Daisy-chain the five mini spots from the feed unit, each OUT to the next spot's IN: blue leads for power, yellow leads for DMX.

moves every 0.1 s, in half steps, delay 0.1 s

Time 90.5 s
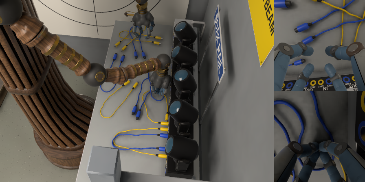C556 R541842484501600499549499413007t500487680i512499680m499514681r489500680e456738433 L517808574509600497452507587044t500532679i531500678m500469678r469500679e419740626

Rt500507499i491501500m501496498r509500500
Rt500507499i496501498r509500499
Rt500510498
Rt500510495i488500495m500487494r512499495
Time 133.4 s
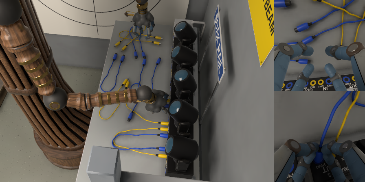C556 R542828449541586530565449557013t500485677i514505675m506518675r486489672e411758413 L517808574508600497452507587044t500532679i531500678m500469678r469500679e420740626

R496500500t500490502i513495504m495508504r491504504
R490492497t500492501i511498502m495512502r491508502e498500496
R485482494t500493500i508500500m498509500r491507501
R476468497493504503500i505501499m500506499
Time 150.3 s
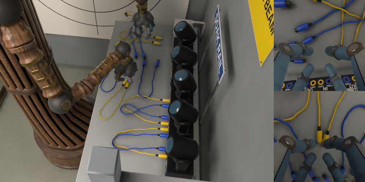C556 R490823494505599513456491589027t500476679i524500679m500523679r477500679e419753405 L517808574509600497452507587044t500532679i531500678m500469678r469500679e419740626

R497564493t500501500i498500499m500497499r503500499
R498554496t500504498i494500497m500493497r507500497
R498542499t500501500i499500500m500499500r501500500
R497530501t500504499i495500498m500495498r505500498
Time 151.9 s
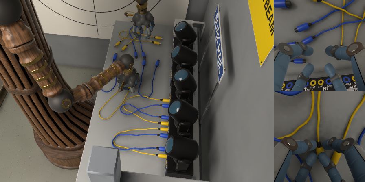C556 R494840490504599511461491592015t500478679i522500679m496513673r477501679e419754408 L517808574509600497452507587044t500532679i531500678m500469678r469500679e419740626

R495520492488500504500t500494500i506500500m506531511r495499500
R498524496488500504500t500495500m507532511
R498524496488500504500m508534512
R497524498488500504500m508536514
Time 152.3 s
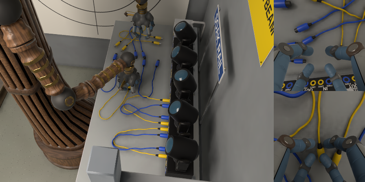C556 R494841489502600505461496592025t500473679i527500679m497517671r473500679e422754411 L517808574509600497452507587044t500532679i531500678m500469678r469500679e419740626

R497524501m506536514
R496524502t500503500i497500500m503525512r503500500
Rt500505500i495500500m499513509r505500500
R498524496m494506508
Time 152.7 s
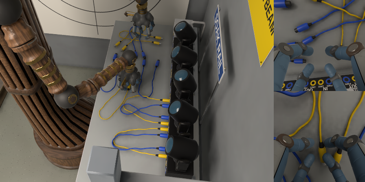C556 R494841490500600502461498592030t500472679i528500679m506522672r472500679e425753413 L517808574509600497452507587044t500532679i531500678m500469678r469500679e419740626

Rm496493500
Rm496494500
Rm498494500
Rt500502499i496500498m498496498r504500498
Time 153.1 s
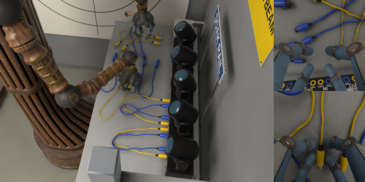C556 R494843490500600501461499592032t500476679i524500679m502528679r476500679e425753413 L517808574509600497452507587044t500532679i531500678m500469678r469500679e419740626

Rt500506498i491500496m499492496r510500496
Rt500509496i486500493m499488493r514500493
Rt500508496m499488494r514500493
Rr512501494
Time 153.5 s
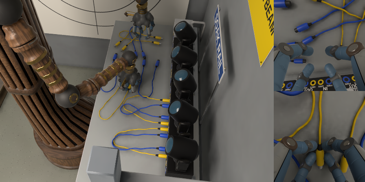C556 R494843490500600500461500592023t500481677i518500677m503524677r479499677e425753414 L517808574509600497452507587044t500532679i531500678m500469678r469500679e419740626

Rt500503498
hold
R497492498
R498480496499502502500m497491496r512502494
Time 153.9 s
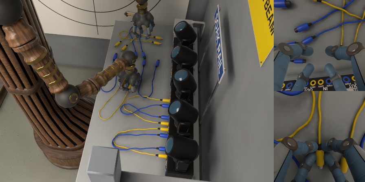C556 R494843490500600500461500592021t500483676i518500676m503523676r480498677e425753414 L517808574509600497452507587044t500532679i531500678m500469678r469500679e419740626

R504460493500506500500r512503494
R512444491501514498500i491499495
R526436483499530497500
R540436475500546496500r512504494
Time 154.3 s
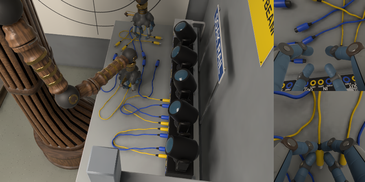C556 R496836489501600500466500594020t500482676i518500676m503522676r480498677e425753412 L517808574509600497452507587044t500532679i531500678m500469678r469500679e419740626

R553442469498558492500m496492496
R561448464494564490500
R563462465491568488500
R565476464488568486500
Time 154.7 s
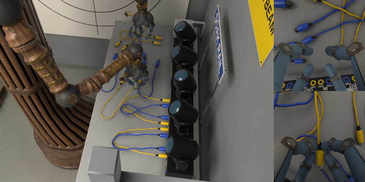C556 R508823482505600497508503600020t500482676i517500676m503522676r480498677e426753415 L517808574509600497452507587044t500532679i531500678m500469678r469500679e419740626

R564494466480566486500
R564510466477566488500
R561524471476560490500
R555534474477550491500
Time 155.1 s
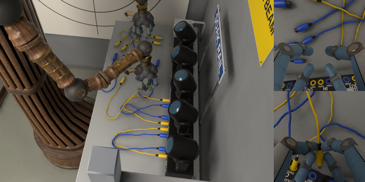C556 R523821474508598480557512581020t500482676i517500676m503522676r480498677e437750422 L517808574509600497452507587044t500532679i531500678m500469678r469500679e419740626

R546534481484534493500
R536528487490518497500r512505493
R522518490497506498500
R510510494
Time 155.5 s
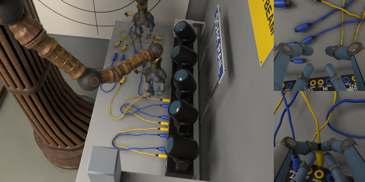C556 R534828470504594465578519560020t500482676i517500676m503522676r480498677e450743431 L517808574509600497452507587044t500532679i531500678m500469678r469500679e419740626

R504504498
Rr512505494
Rm495491496
hold
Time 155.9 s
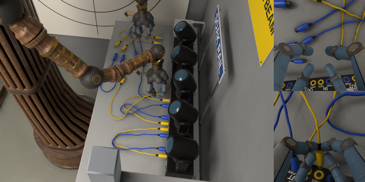C556 R536830470504593465578519560020t500482676i517500676m503522676r480498677e451742432 L517808574509600497452507587044t500532679i531500678m500469678r469500679e419740626

R499498497501502498500
R508498495500504496500m495491495
R517498494498508492500
R519498495
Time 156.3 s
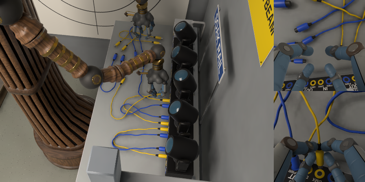C556 R537830469506593465580517558020t500482676i517500676m503522677r480499677e451742432 L517808574509600497452507587044t500532679i531500678m500469678r469500679e419740626

R518498497500504496500
R515498495
R512498496t500502499r513505493
R509498496
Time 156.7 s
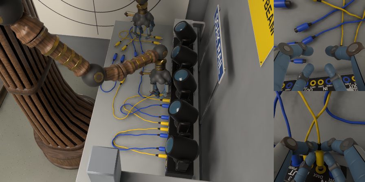C556 R541830468507593464582515555020t500482676i517500676m503522676r480499677e454740433 L517808574509600497452507587044t500532679i531500678m500469678r469500679e419740626

R507496497
R508498498i491499495m494492496
R510498499
Rm493493496
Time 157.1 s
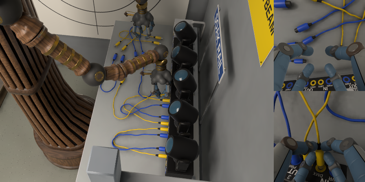C556 R543830468508593464581515556020t500482676i517499676m504521676r480498677e455739434 L517808574509600497452507587044t500532679i531500678m500469678r469500679e419740626

R508496498m492494496
Rt500504498
R507496497499504502500
hold
Rm491494496
R501496498
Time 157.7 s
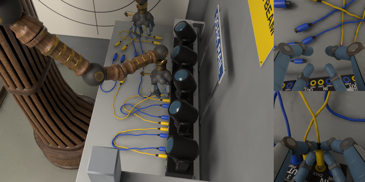C556 R543830468509593464581514557020t500481676i517499676m504521676r480498677e455739434 L517808574509600497452507587044t500532679i531500678m500469678r469500679e419740626

R494496499
R491496499
R489496498
R492494498
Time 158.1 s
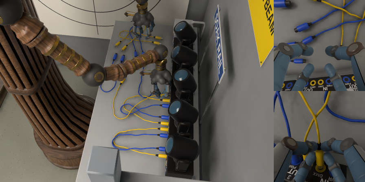C556 R542830468508593464582515556020t500482676i517500676m503522676r480498677e454740434 L517808574509600497452507587044t500532679i531500678m500469678r469500679e419740626

R498496496e513488501
R504498498m493491495
R507498497
R509498496r513506493
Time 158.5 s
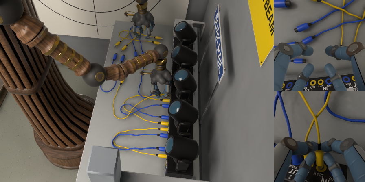C556 R542830468507593464582515555020t500482676i517500676m503522676r480498677e455739433 L517808574509600497452507587044t500532679i531500678m500469678r469500679e419740626

R512498496i492498496m492492496
hold
hold
hold
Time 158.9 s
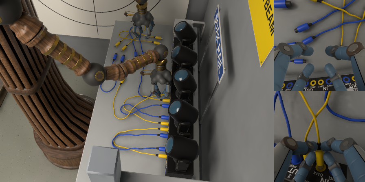C556 R543830468508593464581515556020t500482676i517499676m504521676r480498677e455739433 L517808574509600497452507587044t500532679i531500678m500469678r469500679e419740626

R508498495498500492500t500511494i480499488m491483489r524506486
R505498496495496481500t500522486i466500475m491469477r537506473
R502498497495494476500t500525482i462500469m491463471r541505467
R500496496494494475500
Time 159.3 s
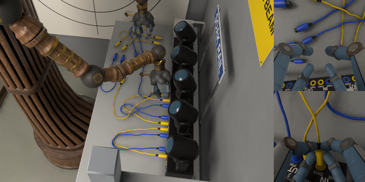C556 R543830468516592463581510558018t500483676i517499676m504520676r482497677e452741431 L517808574509600497452507587044t500532679i531500678m500469678r469500679e419740626

R503492499494492475500i462499469r540506467
R507488500495492476500r540507467
R512486500499496483500t500522484i463498470
R516482500
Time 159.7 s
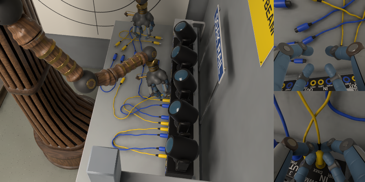C556 R543831468532586461578499563015t500484675i516500675m504519675r483496676e444747428 L517808574509600497452507587044t500532679i531500678m500469678r469500679e419740626

R522482499t500524483i463500470m495467473r537505469
R527482498
R533482496
R535482495m491471476r534507471
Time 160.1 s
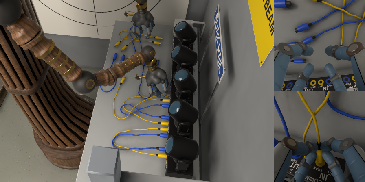C556 R543830469533586461578498563010t500483675i517499675m509513672r486493674e444746428 L517808574509600497452507587044t500532679i531500678m500469678r469500679e419740626

R538482495
R542484492m489475480r534508472
R542484492
hold
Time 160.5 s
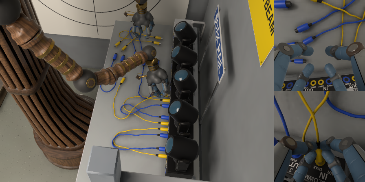C556 R544830469532586461578499562009t500481676i518496676m512509670r488491673e445745429 L516808574509600497452507587044t500532679i531500678m500469678r469500679e419740626

hold
R531478495
R525474496
R527474498
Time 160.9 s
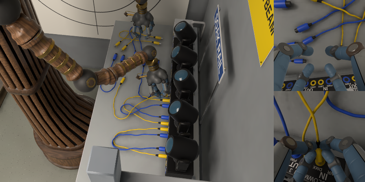C556 R544829469532586461579499562009t500481676i518496676m512509670r488490673e445746429 L517808574509600497452507587044t500532679i531500678m500469678r469500679e420740626

R532476498
R537478496
R541482494
hold
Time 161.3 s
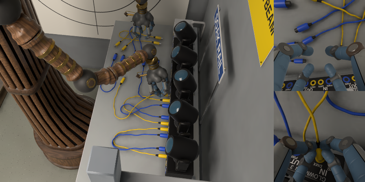C556 R544827469532586461579499562008t500481676i518496676m512508669r488490673e446745429 L517808574509600497452507587044t500532679i531500678m500469678r469500679e420740626

hold
R535488493t500526483i463505472m488480483r530511475
R526490495t500521487i470505479m488486489r524511482
R516492496t500517490i475505484m488491494r519511487
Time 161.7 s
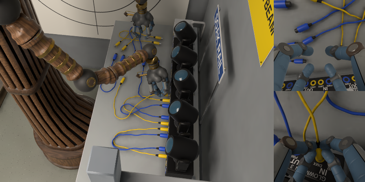C556 R544827469532586461579499562008t500480676i518495676m512508669r488489673e446745429 L516808574509600497452507587044t500532679i531500678m500469678r469500679e420740626

R507494497t500514492i478504487m488494496r515510489
R498496499499498497500t500512494i481504489m489496498r513510492
R490498501501500503500t500510495i482503490m489497498r511510493e505498496
R487496499504504512500t500508496i484501491m490497498r510508493
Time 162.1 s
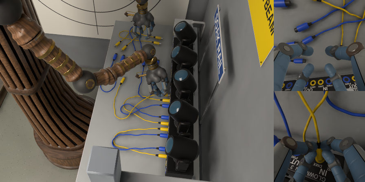C556 R543828470533586461578499562010t500482676i518498676m510511671r487491674e444747429 L517808574509600497452507587044t500532679i531500678m500469678r469500679e420740626

R482496499506508522500i486500491m490496498r510508493
R481496500504510528500t500505497i487499492m492495497r510507493
R481494500504510528500i488498493r510507494
R484494500506510522500t500504498m493495498
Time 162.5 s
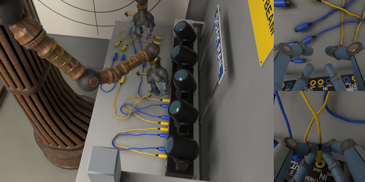C556 R540828470518591462581509558012t500485675i516502675m507516673r485494675e449744430 L517808574509600497452507587044t500532679i531500678m500469678r469500679e419740626

R489496498504508516500i489498494r509506495
hold
R497498498501500503500
Rt500503498
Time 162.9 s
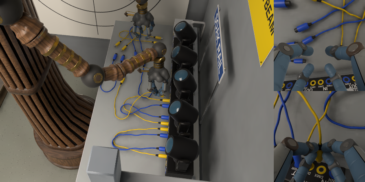C556 R537827470504593464582518554013t500485675i516503675m506517674r485494675e453741433 L517808574509600497452507587044t500532679i531500678m500469678r469500679e419740626

Ri490497494
R497496498
R491492499501498498500
R482486503504494498500
R468484507508482491500
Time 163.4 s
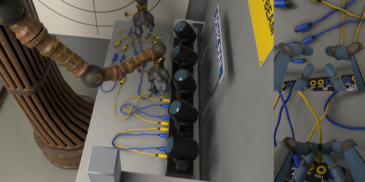C556 R537827470504593464582517555013t500485675i516503675m505517674r485494675e452741432 L517808574509600497452507587044t500532679i531500678m500469678r469500679e419740626

R455486508512472484500
R452486511515468483500e396554471
R458488512514468485500e395550493
R462494512512472488500e400544512
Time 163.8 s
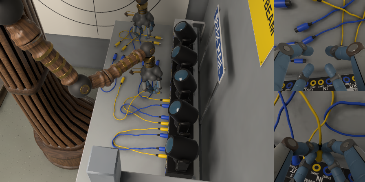C556 R529824473519595475571504570013t500485675i516503675m505517674r485494675e435751425 L517808574509600497452507587044t500532679i531500678m500469678r469500679e419740626

R465496512511474490500e398540527
R467496508512472488500
R458496512513468494500
R448496518514460504500
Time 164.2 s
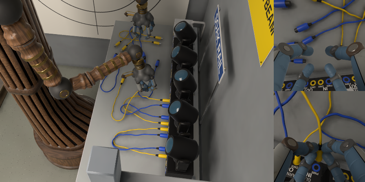C556 R522822476531595490554491584013t500485675i516503675m505517674r485494675e410761430 L517808574508600497452507587044t500532679i531500678m500469678r469500679e419740626

R441498521515454509500
R437510523513450510500
R431524526508446510500e450500561
R430538528505446508500e459498541
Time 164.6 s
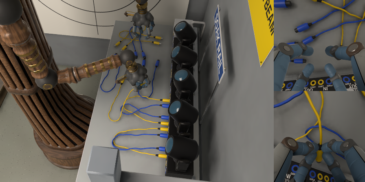C556 R510823481526596511524483596013t500485675i516503675m505517674r485494675e391764448 L517808574509600497452507587044t500532679i531500678m500469678r469500679e419740626

R434550526500448504500e461496538
R451552515499462502500
R472548509500478500500
R487542502
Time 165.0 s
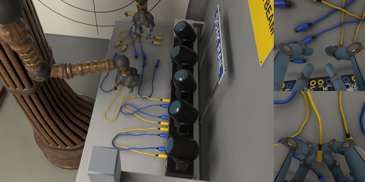C556 R497833488517596521488481597013t500485675i516503675m505517674r485494675e381763457 L517808574509600497452507587044t500532679i531500678m500469678r469500679e419740626

R496534500
R499524497
R498512499m496494496r509504495
R497504498t500501499i493497496m496496498r506504496
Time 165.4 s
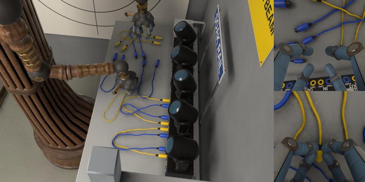C556 R495841488516596521484481597013t500485675i516503675m505517674r485494675e381763457 L517808574509600497452507587044t500532679i531500678m500469678r469500679e419740626

R497500498t500494502i502497500m496503502r497504501
Rt500488504i511497503m496510505r488504504
Rt500488504i513497504m496512505r487504504
Rm497510503r488504503
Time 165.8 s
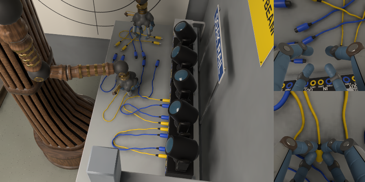C556 R495842488516596521485481597021t500479676i518501676m502520676r482496676e381763457 L517808574509600497452507587044t500532679i531500678m500469678r469500679e419740626

Rt500494501m499505501r494503501
Rt500495502
Rt500495502i503500501
Rm500499500
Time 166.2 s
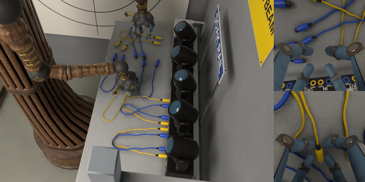C556 R495842488516596521485481597037t500473678i527500678m500529679r471500679e381763457 L517808574509600497452507587044t500532679i531500678m500469678r469500679e419740626

R497498498i503500501r501500500
R497492498t500495502
R498482499
R500464500499500502500t500500501i500500499
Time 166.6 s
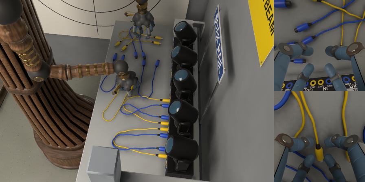C556 R495841488516596521485481597040t500469680i530500679m500528679r471500679e381763457 L517808574509600497452507587044t500532679i531500678m500469678r469500679e419740626

R500448500495500504500t500503499
R501434503491502507500i499500500e529504475
R503424507488504509500
R502432504489504510500
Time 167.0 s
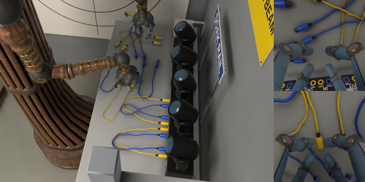C556 R496828489513598516487486598038t500471679i529500679m500528679r472500679e384763455 L517808574509600497452507587044t500532679i531500678m500469678r469500679e419740626

R500450500493502508500
R498472499495502504500
hold
R496496500
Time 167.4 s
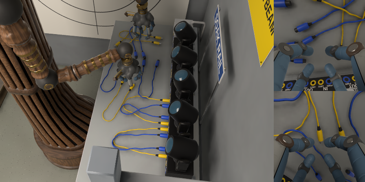C556 R496819489509599510489491599038t500471679i529500679m500528679r472500679e393764445 L517808574509600497452507587044t500532679i531500678m500469678r469500679e419740626

hold
hold
R499500497
R499506497500498500500
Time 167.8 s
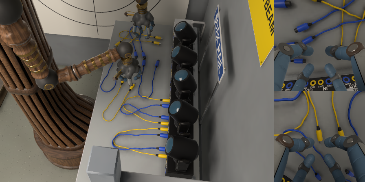C556 R496819489509599510489491599038t500471679i529500679m500528679r472500679e393764445 L517808574509600497452507587044t500532679i531500678m500469678r469500679e419740626

R499520497496494502500
R498538499492490505500
R500558500490486508500
R502570501488484509500
